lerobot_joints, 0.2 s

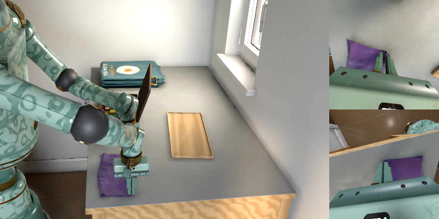R joints 77 19 -117 78 95 -65 -5, 451 -115 789, 1 0 -100, -100 -1 -1, 2. L joints 36 14 -50 78 68 -110 -10, 448 107 788, 0 -1 -100, 100 3 0, 9. Torso joints 393. Base. Camera 374 -1097 1617, 16 87 -47, 99 -15 4
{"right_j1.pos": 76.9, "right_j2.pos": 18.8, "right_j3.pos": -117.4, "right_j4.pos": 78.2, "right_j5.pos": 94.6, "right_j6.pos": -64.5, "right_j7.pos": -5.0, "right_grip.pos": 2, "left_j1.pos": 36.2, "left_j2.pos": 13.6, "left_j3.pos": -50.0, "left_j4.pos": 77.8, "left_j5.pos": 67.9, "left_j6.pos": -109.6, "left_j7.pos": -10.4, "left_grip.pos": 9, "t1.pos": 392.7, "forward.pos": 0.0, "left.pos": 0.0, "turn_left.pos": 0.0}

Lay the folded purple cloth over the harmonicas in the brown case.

{"right_j1.pos": 81.3, "right_j2.pos": 21.2, "right_j3.pos": -118.3, "right_j4.pos": 86.1, "right_j5.pos": 95.6, "right_j6.pos": -66.8, "right_j7.pos": -0.1, "right_grip.pos": 3, "left_j1.pos": 35.7, "left_j2.pos": 15.5, "left_j3.pos": -49.1, "left_j4.pos": 85.8, "left_j5.pos": 72.9, "left_j6.pos": -117.6, "left_j7.pos": -3.5, "left_grip.pos": 7, "t1.pos": 393.9, "forward.pos": 0.0, "left.pos": -0.1, "turn_left.pos": 0.0}
